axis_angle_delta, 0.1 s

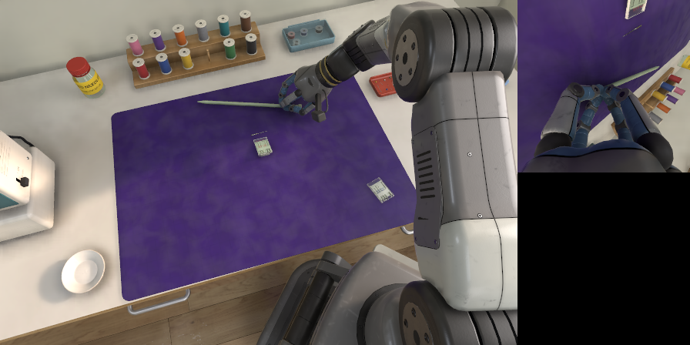R 395 -350 20, 58 21 -78, 80 -35 50, 0, tips 0 -8 121, 2 0 122, 0 6 122, -10 0 123. Camera 184 100 617, 26 -39 -88, -87 -49 -4

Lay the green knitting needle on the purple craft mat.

position: 0.0 0.0 0.0; rotation: -0.78 0.39 -0.49 0.1; gripper: 0.0; thumb: 0.0 2.3 -1.9; index: -3.4 0.0 -3.7; middle: 0.0 -3.5 -3.7; ring: 3.6 0.0 -3.6
